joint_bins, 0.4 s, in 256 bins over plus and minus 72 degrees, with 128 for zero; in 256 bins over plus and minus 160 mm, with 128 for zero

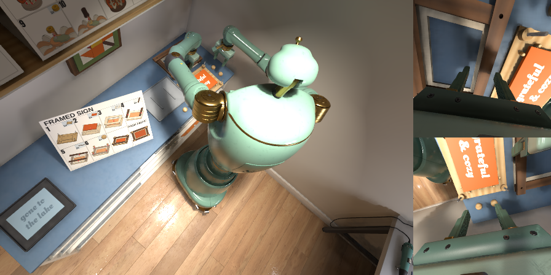R joints 70 -6 -63 55 93 -120 -38, 537 28 913, -1 0 -100, 76 65 0, 57. L joints 75 22 -91 54 103 -84 9, 580 203 808, 0 -1 -100, -75 -66 0, 55. Torso joints 348. Base. Camera -348 482 1986, 34 -27 -90, -11 -96 24

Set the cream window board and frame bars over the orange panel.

128 128 128 128 128 128 128 131 122 122 129 115 125 134 119 128 128 128 128 128
